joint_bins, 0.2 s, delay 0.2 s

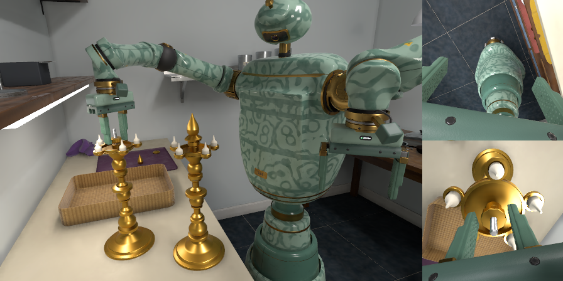R joints 119 14 -113 61 151 -105 146, 580 -117 338, 0 0 -100, 95 32 0, 39. L joints 25 124 -21 144 134 -78 94, 257 365 284, -1 -1 -100, 57 -82 0, 110. Torso joints 357. Base. Camera 741 592 523, -53 -80 -28, -83 56 -3

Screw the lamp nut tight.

117 130 149 127 119 113 55 90 128 128 129 128 128 128 128 255 128 128 128 128
